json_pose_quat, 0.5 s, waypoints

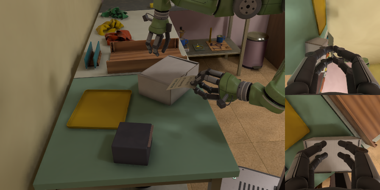R 556 -61 172, 15 -4 -99, -24 -97 0, 28, tips 18 -22 147, 18 22 146, -18 22 147, -18 -21 146. L 325 149 168, 96 -23 -12, 15 11 98, 0, tips 19 7 146, 18 -5 145, -18 -5 146, -18 6 146. Base. Camera 151 911 615, 38 -75 -54, -91 -42 -5
{"right": {"position": [0.556, -0.061, 0.172], "rotation": [0.011, 0.990, -0.119, 0.078], "gripper": 0.028, "thumb": [0.018, -0.022, 0.147], "index": [0.018, 0.022, 0.146], "middle": [-0.018, 0.022, 0.147], "ring": [-0.018, -0.021, 0.146]}, "left": {"position": [0.325, 0.149, 0.168], "rotation": [0.549, 0.553, 0.505, 0.371], "gripper": 0.000, "thumb": [0.019, 0.007, 0.146], "index": [0.018, -0.005, 0.145], "middle": [-0.018, -0.005, 0.146], "ring": [-0.018, 0.006, 0.146]}, "base": [0.000, 0.000, 0.000]}

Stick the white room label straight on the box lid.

{"right": {"position": [0.558, -0.062, 0.171], "rotation": [0.012, 0.990, -0.119, 0.077], "thumb": [0.018, -0.023, 0.147], "middle": [-0.018, 0.022, 0.146], "ring": [-0.018, -0.022, 0.147]}, "left": {"position": [0.339, 0.174, 0.159], "rotation": [0.587, 0.554, 0.464, 0.365], "thumb": [0.019, -0.002, 0.141], "index": [0.018, 0.007, 0.140], "middle": [-0.018, 0.010, 0.138], "ring": [-0.018, -0.009, 0.138]}}
